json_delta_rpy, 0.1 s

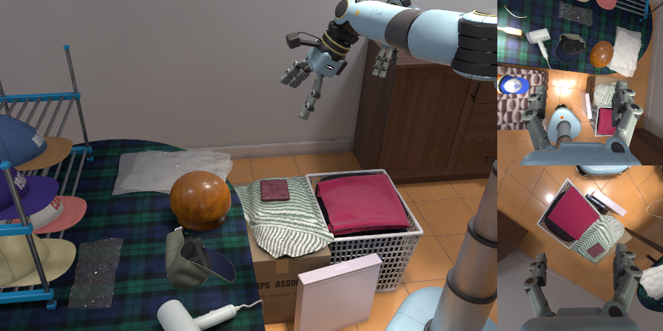R 516 -241 319, 0 0 -100, 0 100 0, 104. L 435 499 513, 42 23 -88, 74 -65 18, 104. Camera -91 1352 1010, 51 -66 -56, -79 -61 1

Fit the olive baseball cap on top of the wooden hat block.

{"right": {"position": {"x": 0.0, "y": -0.2, "z": 0.0}}, "left": {"position": {"x": 17.7, "y": 12.0, "z": 1.9}, "rotation": {"roll": -0.6, "pitch": -4.4, "yaw": 1.1}}}
